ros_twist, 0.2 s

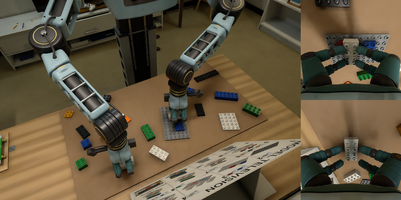R 566 -295 35, 0 0 -100, -99 15 0, 33, tips 19 -25 110, 19 25 109, -19 25 109, -19 -24 109. L 466 -42 38, 0 0 -100, 94 -33 0, 20, tips 19 18 109, 19 -18 110, -19 -18 110, -19 18 109. Base. Camera 879 -294 682, -62 22 -75, 39 92 -5

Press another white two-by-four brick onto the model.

right_twist: {linear: {x: 0.001, y: 0.003, z: 0.000}, angular: {x: 0.00, y: 0.00, z: 0.00}}
right_gripper: {position: 0.034}
right_thumb: {thumb_x: 0.000, thumb_y: 0.000, thumb_z: 0.000}
right_index: {index_x: 0.000, index_y: 0.000, index_z: 0.000}
right_middle: {middle_x: 0.000, middle_y: 0.000, middle_z: 0.000}
right_ring: {ring_x: 0.000, ring_y: 0.000, ring_z: 0.000}
left_twist: {linear: {x: 0.000, y: 0.002, z: 0.001}, angular: {x: 0.00, y: 0.00, z: 0.00}}
left_gripper: {position: 0.005}
left_thumb: {thumb_x: 0.000, thumb_y: 0.000, thumb_z: 0.000}
left_index: {index_x: 0.000, index_y: 0.000, index_z: 0.000}
left_middle: {middle_x: 0.000, middle_y: 0.000, middle_z: 0.000}
left_ring: {ring_x: 0.000, ring_y: 0.000, ring_z: 0.000}
cmd_vel: {linear: {x: 0.000, y: 0.000}, angular: {z: 0.00}}
